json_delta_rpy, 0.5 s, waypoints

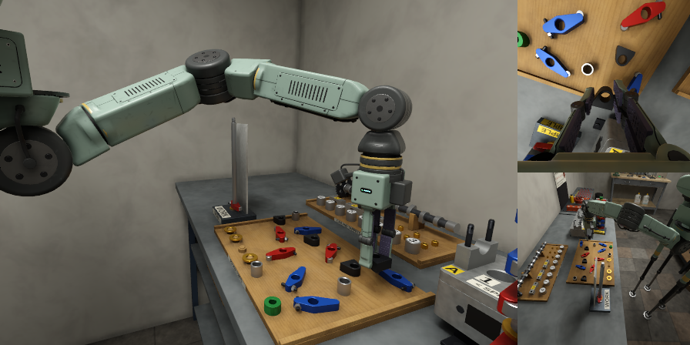R 602 -441 91, 0 0 -100, 99 -11 0, 31. Base. Camera 138 -583 327, 73 65 -21, 66 -75 0

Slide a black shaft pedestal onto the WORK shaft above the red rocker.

{"arm": {"position": {"x": 13.2, "y": 52.5, "z": 125.2}, "rotation": {"roll": 0.2, "pitch": 0.2, "yaw": -50.3}, "grip": 0.23}, "base": {"forward": 0.6, "left": -0.2, "turn_left": 0.0}}
